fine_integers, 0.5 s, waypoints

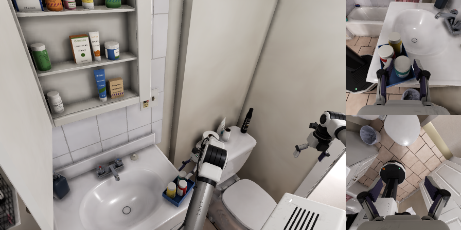R 564 -248 1193, 0 0 -100, 0 -100 0, 96. L 530 288 972, -60 59 -54, 70 71 -1, 50. Camera -179 289 1867, 80 10 -60, 17 -98 7
56361,-24834,119339,-31415,1,35,9600,53003,28848,97190,-8307,-20153,-4423,4974

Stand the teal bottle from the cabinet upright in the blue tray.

56353,-24815,119350,-31416,1,17,9600,53377,28553,99291,-8308,-20155,-4425,5272
